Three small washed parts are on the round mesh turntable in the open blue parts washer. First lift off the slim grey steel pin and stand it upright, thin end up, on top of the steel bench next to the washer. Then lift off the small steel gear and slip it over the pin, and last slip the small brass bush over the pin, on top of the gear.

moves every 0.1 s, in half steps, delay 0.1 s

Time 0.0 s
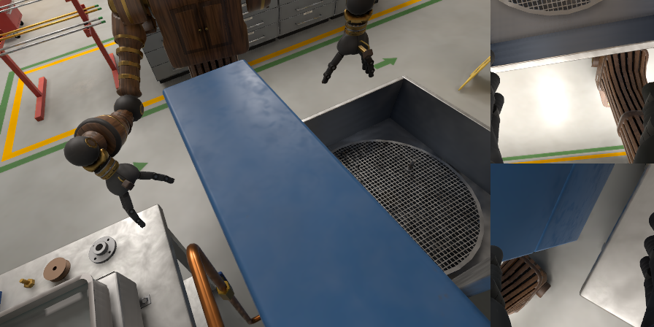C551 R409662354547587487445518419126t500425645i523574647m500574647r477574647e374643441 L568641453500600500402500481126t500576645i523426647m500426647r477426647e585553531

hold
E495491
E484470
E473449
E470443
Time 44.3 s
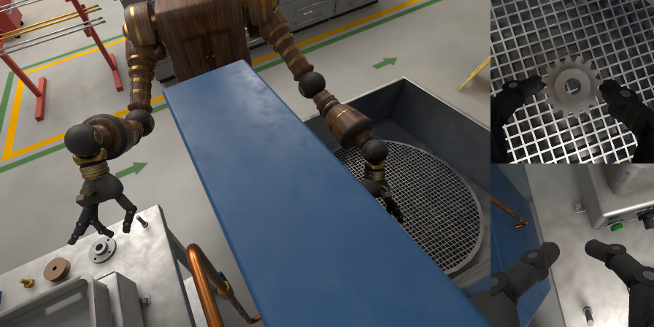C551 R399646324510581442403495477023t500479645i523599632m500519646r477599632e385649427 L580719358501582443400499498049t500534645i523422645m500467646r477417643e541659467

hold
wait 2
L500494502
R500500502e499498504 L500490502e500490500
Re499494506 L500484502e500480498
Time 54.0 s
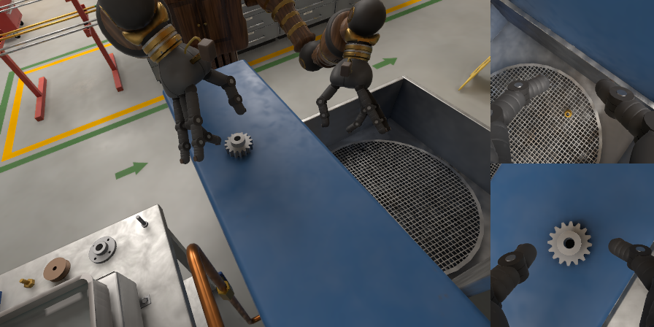C551 R482582343548583473452500413066t500457645i523599632m500541646r477599632e422576426 L542622373473578444416509553042t500531645i523400632m500471647r477397629e542631469

L518600512507504497500
L519598515507504497500
L521598515504504499500
L521600515504504499500
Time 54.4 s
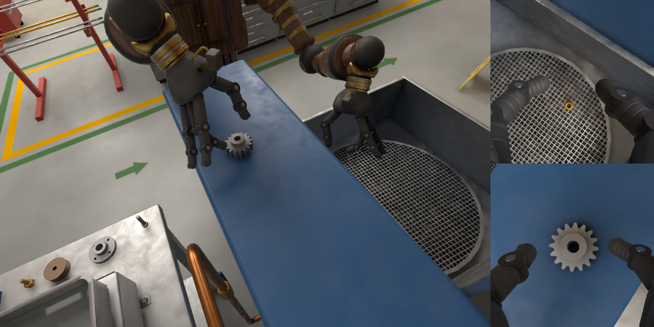C551 R482585343549583473452500412066t500457645i523599632m500541646r477599632e423579426 L546645376473581449418508556042t500531645i523400632m500471647r477397629e543639478

L521600515507504497500
L519600515507504497500
L520600513505504497500
L518600512505504497500
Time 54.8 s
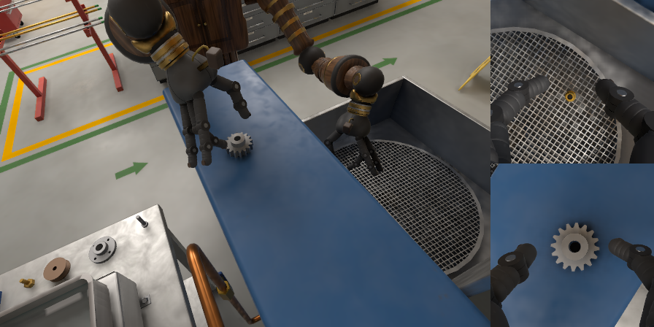C551 R483585343549583473452500412066t500457645i523599632m500541646r477599632e423579426 L551667379472584453420506559042t500531645i523400632m500471647r477397629e543644484

L518598512505504497500
L518600512505504497500
L514600509504504499500
L508598508
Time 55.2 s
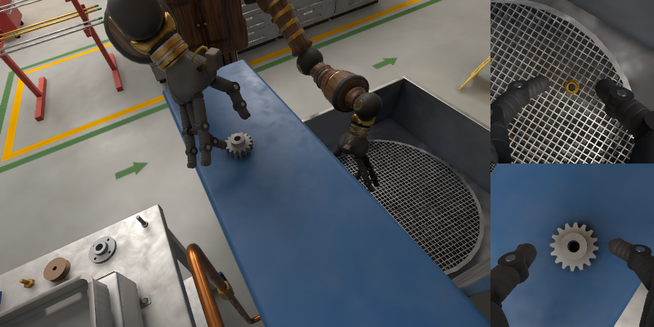C551 R483585343549583473452500412066t500457645i523599632m500541646r477599632e423579426 L555690382472586457422505562042t500531645i523400632m500471647r477397629e541646486

L503592505
L502576502
L500552500
L500530500
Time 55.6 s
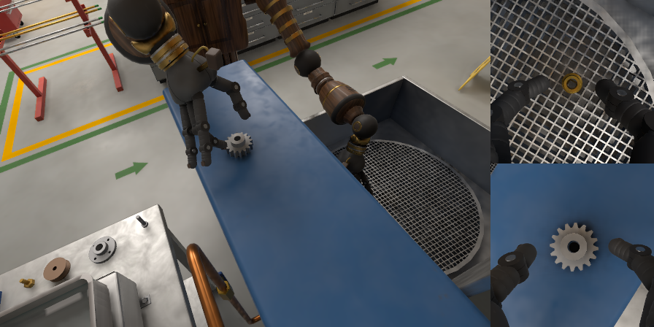C551 R483585343549583473452500412066t500457645i523599632m500541646r477599632e423579426 L557711383471586459423504563042t500531645i523400632m500471647r477397629e539646484

L500512502500500498500
hold
hold
hold
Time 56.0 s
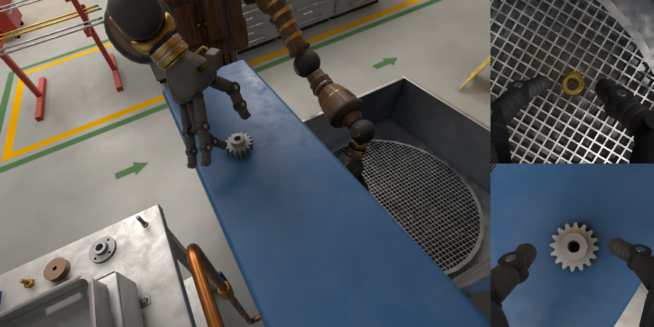C551 R483585343549583473452500412066t500457645i523599632m500541646r477599632e423579426 L557715383472587459423505563042t500531645i523400632m500471647r477397629e538646483

R500514498t500502500i500503497m500497500r500503497 L500508500t500497499i500497498m500504499
R503530497t500506500i500501499m500491500r500501499 L500518498500498500500t500494499i500499499m500509498r500503503
R505536497t500502500i500503497m500497500r500503497 L498522498t500498499i500498498m500503499r500500501
R503532497500502498500i500502498m500501500r500502498 L498520500t500495499i500501501m500506499r500503502
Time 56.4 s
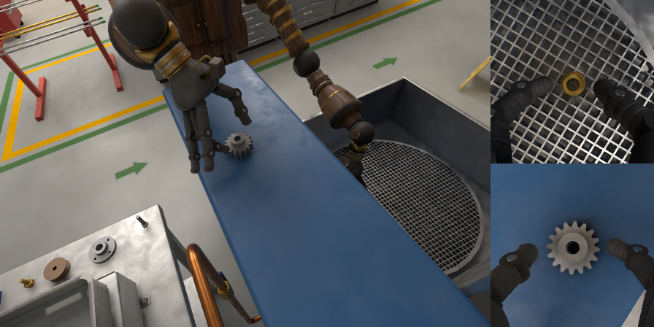C551 R483591342549583473452500412058t500460645i523598633m500536646r477598633e423583427 L556718382472587459422505563033t500527644i523399630m500477645r477398630e538645481

R500528500m500503500 L500518500t500501500i500498499m500497501r500499499
R498520502500500500500 L502514500r500498498
R500510502i500505495r500505495 L500506502m500496501r500497498
Lt500501501r500496496
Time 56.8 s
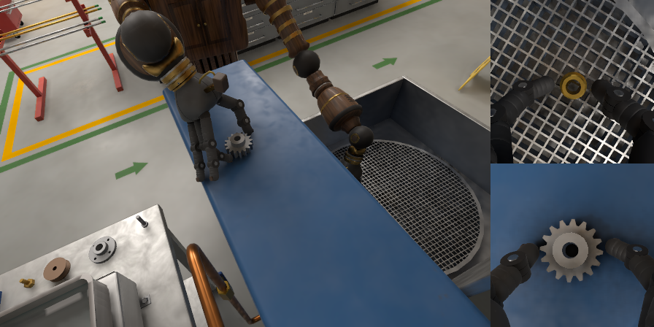C551 R483595342549583473451500413061t500460645i523597634m500538646r477597634e423587427 L557721382472587459422505563034t500527644i523398630m500475646r477400632e537644480

Rr500506494 Lr500498498
Rr500505495 L500500498
Rt500499500
Rr500502498
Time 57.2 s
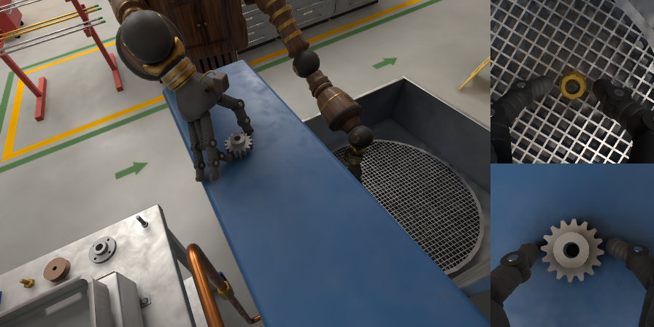C551 R483595342549583473451500413061t500460645i523598633m500539646r477597634e423587427 L556721382472587459422505563036t500528645i523399630m500474646r477398629e537644480

Rm500501501
hold
Rr500505495
L502502500
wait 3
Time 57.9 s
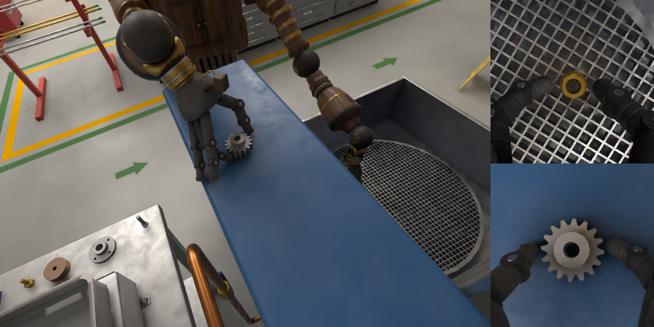C551 R483595342549583473451500413061t500459645i523598633m500539647r477598633e423587427 L557722382472587459422505563036t500528645i523399630m500474646r477398629e537644479

Rt500505500m500495500 Lt500494500m500505500
hold
Rt500505500
Rt500505500m500495500 Lt500494500m500505500
Rt500505500m500495500 Lt500494500m500505500
Rt500505500m500495500 Lt500498499m500502499
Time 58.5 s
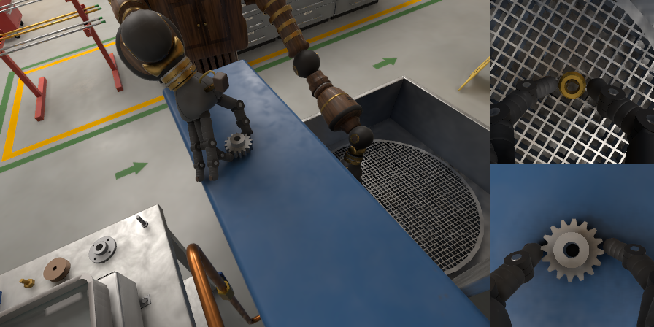C551 R483595342549583473451500413053t500465645i523598633m500535647r477598633e423587427 L557722382472587459422505563025t500522646i523399630m500479647r477398629e537644479

Rt500501500m500495500 Lt500496498i500501500m500508497r500503502
Rt500503499i500504496m500495499r500504496 Lt500492497i500504503m500513495r500506505
Rt500506499i500502498m500489498r500502498 Lt500491497i500507505m500514495r500506505
Rt500510498i500498501m500485497r500498501 Lt500491497i500506505r500506505
R500498500i500496503r500496503 L500492500i500504503r500506505
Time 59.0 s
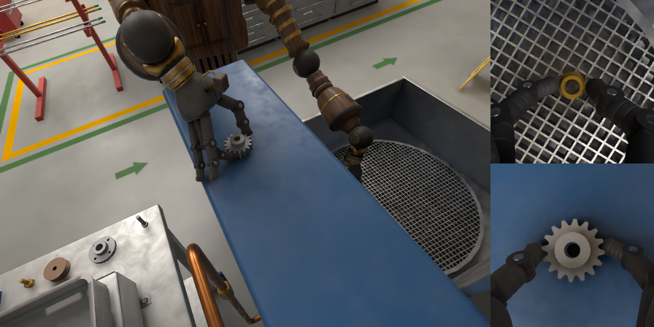C551 R483595342549583473451500413050t500466645i523597634m500534646r477597634e423587427 L557722382472587459422505563023t500521645i523407637m500480646r477403634e537644479

R500484500t500511498i500496503m500486497r500495504 L500480500t500491497i500502501r500507505
R500472502i500497502r500495504 L500472502r500507504
R500468502r500497502 L500470502i500501501r500507504
R497474503 L500478502i500504502r500507504
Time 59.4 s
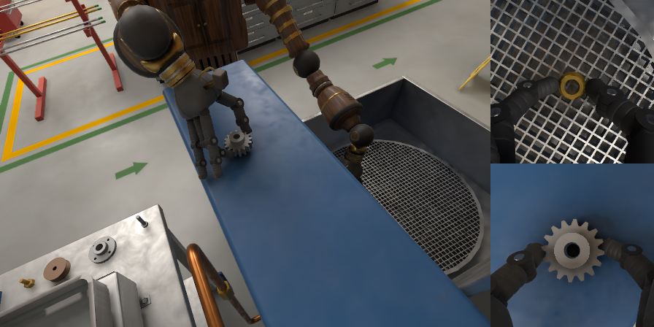C551 R483592342549583473451501413049t500466645i523588640m500533646r477591639e423583427 L557718382472587459422505563023t500521645i523411640m500480646r477411639e538646482

Lr500507504
Ri500502499r500498501 Li500503502r500507504
Rr500497502 Li500504502
L500498500
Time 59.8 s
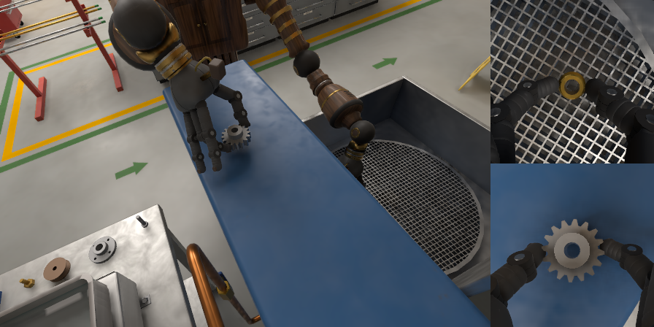C551 R483589342549583473451501413049t500466645i523587642m500533646r477589640e423582426 L557716382472587459422505563023t500521645i523414642m500480646r477418643e538646482

R492496500500502500500r500497502 L500488502i500502501r500502501
R471492500500506500500r500499501 L500470502498498502500i500502501
R446488496498512498500 L498446500
R418486489498516498500 L494422499498498502500
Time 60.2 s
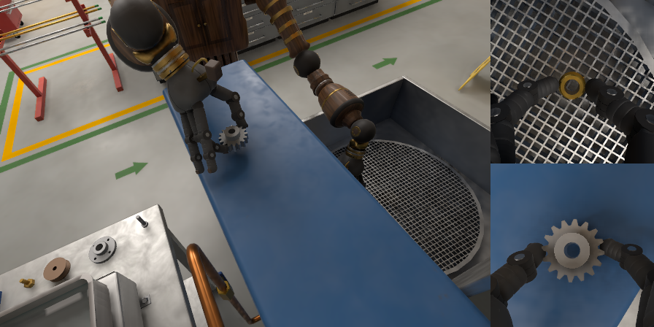C551 R481589342549583472449501414049t500466645i523589640m500533646r477586642e422583426 L557713382472586458422505562023t500521645i523417643m500480646r477421645e538647484

R401486485498520498500m500486497r500502499 L493404494498496502500
R394484486498522498500 L488396489498494502500
R392488488498522498500 L485396486
R394494490498522498500 L485396484498496502500
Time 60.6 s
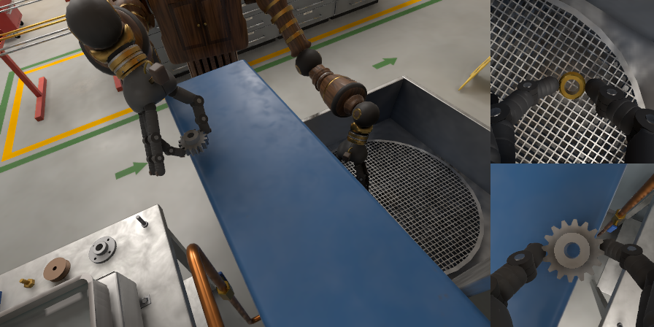C551 R460586338546581464437501422049t500466645i523589640m500533646r477587641e414592423 L555693381473585455420505559023t500521645i523419644m500480646r477421645e540647487

R397508495498524500500 L484396482498494502500
R399524502498528500500 L484396482498496502500
R406544509500530502500 L482396481497496503500
R418562518501530504500 L482396481497496503500
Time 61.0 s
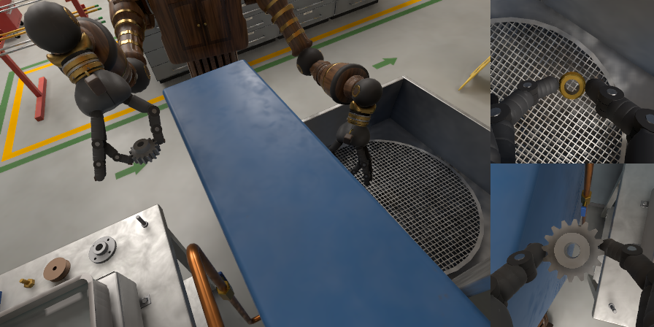C551 R437588337539580455423501436049t500466645i523589640m500533646r477587641e402602422 L552670377474584453418506556023t500521645i523419644m500480646r477421645e541644483

R433576524501528504500 L484396482498496502500
R442584528501528504500 L484396482498496502500
R446586529501528504500 L484396482498496502500
R446586529501528504500 L484396482496494501500
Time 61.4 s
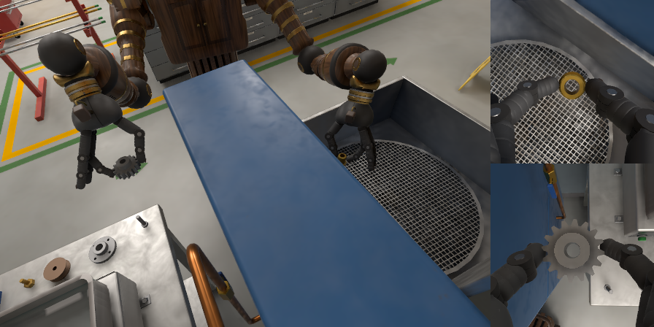C551 R420605341526581448411499454049t500466645i523589640m500533646r477587641e395621429 L548647372474583451416505553023t500521645i523419644m500480646r477421645e541637475

R448588529501526504500 L484396482
R448590529501524504500 L482396481498496502500
R447590527501524504500 L484396482498494502500
R447590525503526505500 L483396484498494502500
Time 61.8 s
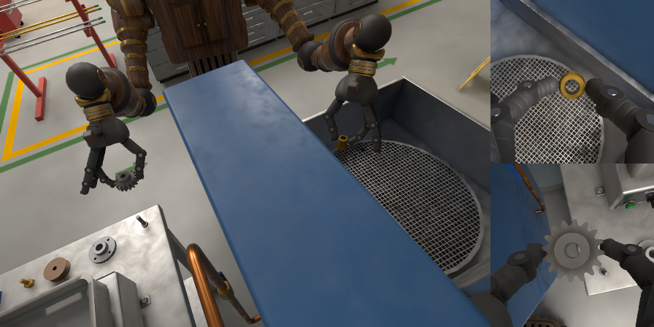C551 R406627348510582444403496476049t500466645i523589640m500533646r477587641e388641442 L544621367476581447413506549023t500521645i523419644m500480646r477421645e539624462

R450590523501528504500 L481396483496496501500
R452590522501528504500 L482396481496496501500
R454592520501530504500 L476400480498494502500
R453594516501530506500 L466402478498494502500
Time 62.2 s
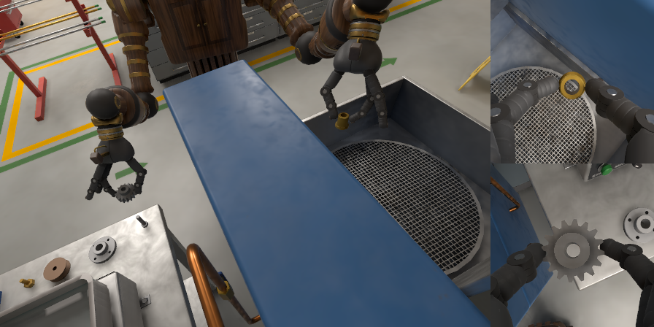C551 R396646352498583444400493494049t500466645i523589640m500533646r477587641e384650452 L540601363476580445412506547023t500521645i523419644m500480646r477421645e536613455

R458592511501526504500 L447416473498500500500
R468586507501522504500 L429432467500510498500
R478578505501516504500 L415454466505518497500
R488570506 L405474466505524495500
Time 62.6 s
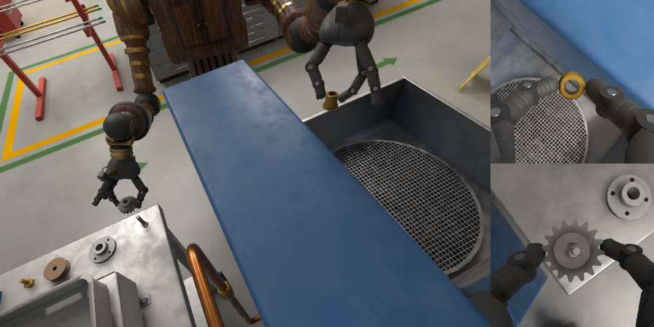C551 R387666355483583447402490514049t500466645i523589640m500533646r477587641e382656461 L529582357476580445412506547023t500521645i523419644m500480646r477421645e527598446

R495558503 L403490467505526495500
R500546502 L402498469505524495500
R502528502 L400500469505522497500
R499512504 L402502469507522497500
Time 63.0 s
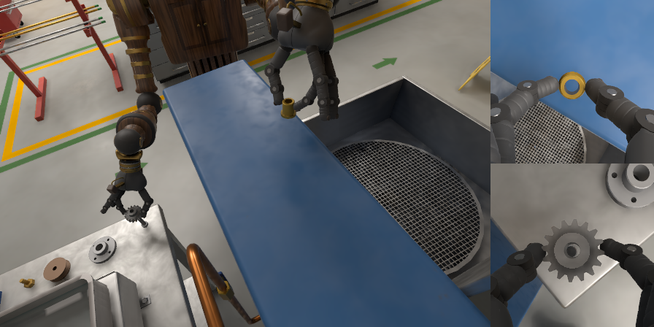C551 R385680355481583447402489517049t500466645i523589640m500533646r477587641e381659466 L507579350469583454423506563023t500521645i523419644m500480646r477421645e514585441

R500500502 L414510472505520497500
L431524478503516497500
L454536485502510498500
L481542494500504500500
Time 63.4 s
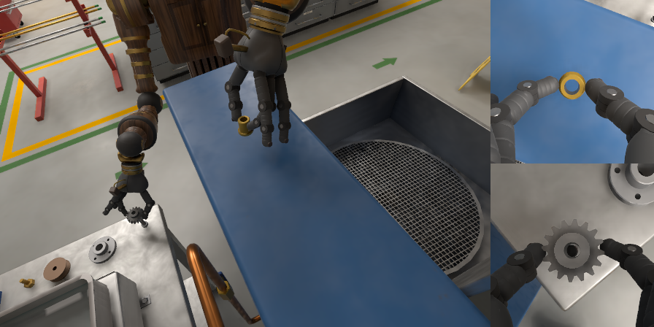C551 R385682355481583447402489517049t500466645i523589640m500533646r477587641e381659467 L488583343465586463434505575023t500521645i523419644m500480646r477421645e505573441

L496538499
L502528502
L502516502
hold
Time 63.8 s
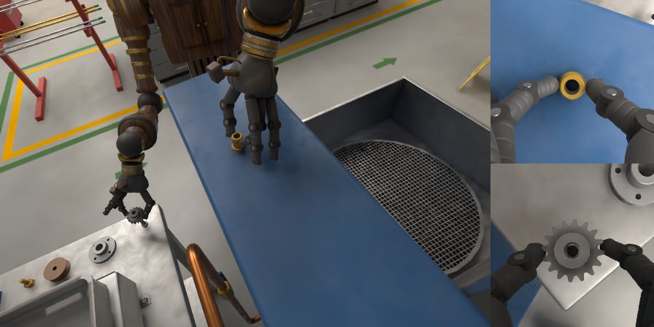C551 R385682355481583447402489517049t500466645i523589640m500533646r477587641e381659467 L485591342465586464435505576023t500521645i523419644m500480646r477421645e503579440

hold
hold
hold
hold
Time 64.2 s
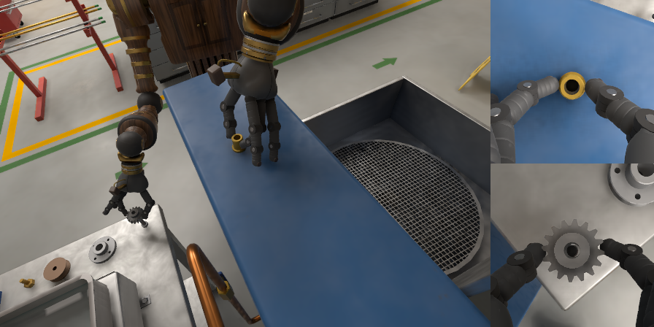C551 R385682355481583447402489517049t500466645i523589640m500533646r477587641e381659467 L485592343465586464435505576023t500521645i523419644m500480646r477421645e503580440

R502502500
R504506501500500498500
R503506503
R500502502
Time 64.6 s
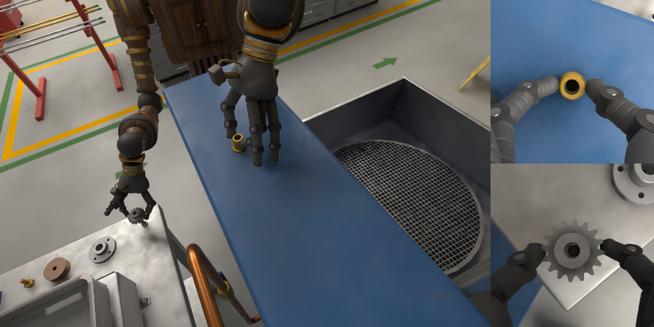C551 R386683355482583447402489517049t500466645i523589640m500533646r477587641e382659467 L485592343465586464435505576023t500521645i523419644m500480646r477421645e503580440

hold
R498498502
hold
R498498502
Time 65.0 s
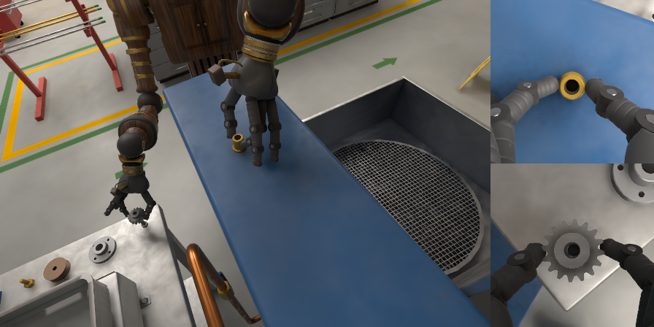C551 R385683356482583447402489517049t500466645i523589640m500533646r477587641e381660467 L485592343465586464435505576023t500521645i523419644m500480646r477421645e503580440

hold
hold
hold
R500500502
R498500502
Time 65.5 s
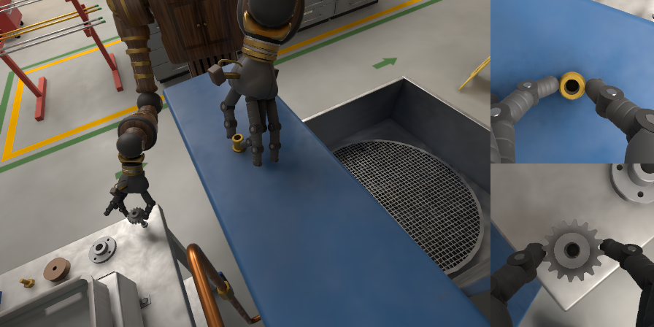C551 R385683356482583447402489517049t500466645i523589640m500533646r477587641e381660467 L485592343465586464435505576023t500521645i523419644m500480646r477421645e503580440

hold
hold
R498502500499500496500
R498502502498500491500
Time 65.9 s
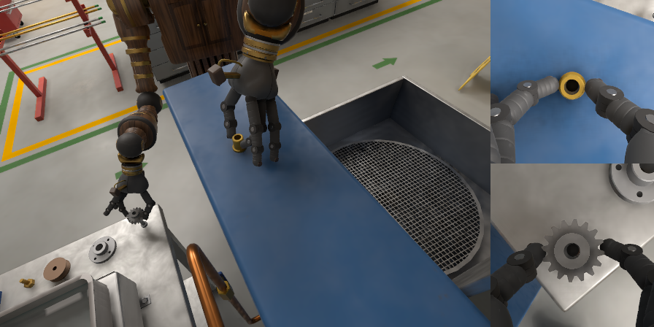C551 R385684356483583447402491517049t500466645i523589640m500533646r477587641e380660467 L485592343465586464435505576023t500521645i523419644m500480646r477421645e503580440

R498500502498500491500
R498498502498500491500
R498498502498500491500
R498498502500500492500
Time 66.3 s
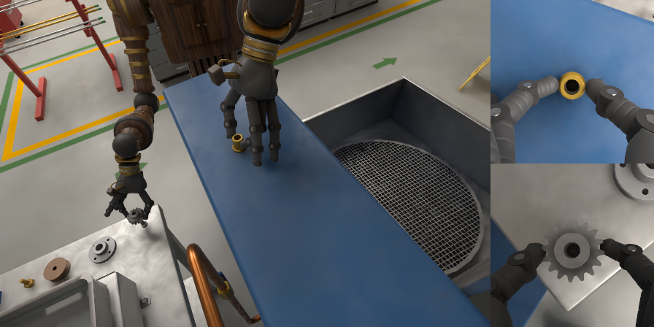C551 R384684356488583446402497517049t500466645i523589640m500533646r477587641e377660468 L485592343465586464435505576023t500521645i523419644m500480646r477421645e503580440

hold
R500498500
hold
hold
R502504502
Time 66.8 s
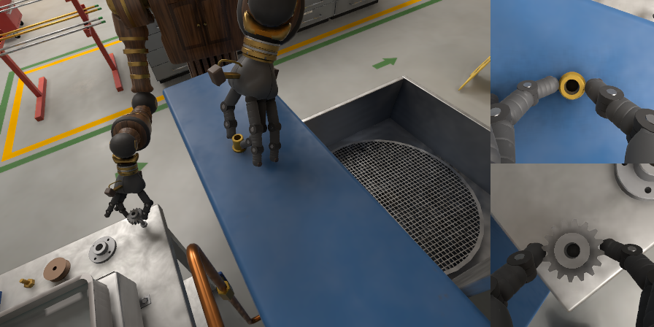C551 R384684356490584446402500517049t500466645i523589640m500533646r477587641e375660468 L485592342465586464435505576023t500521645i523419644m500480646r477421645e503580440

R500512502
R500520500
R500524500
R500526502
